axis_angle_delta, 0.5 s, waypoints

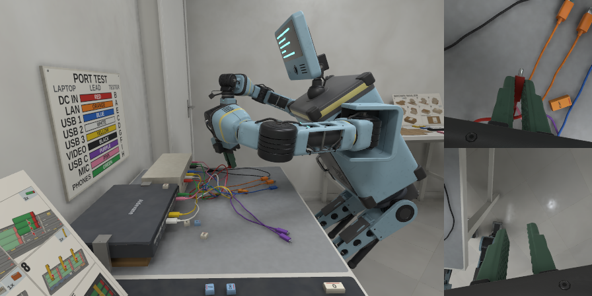R 511 -261 206, 3 2 -100, 35 -94 0, 23. L 498 98 87, -26 -20 -94, -64 77 1, 10. Base. Camera 513 1049 398, 2 -97 -25, -100 -2 -3

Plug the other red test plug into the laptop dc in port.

right position: 0.0 0.1 0.1; rotation: -0.97 -0.23 0.05 0.1
left position: 1.7 11.9 2.1; rotation: 0.00 0.00 1.00 41.0; gripper: 0.0
base: 0.0 0.0 0.0
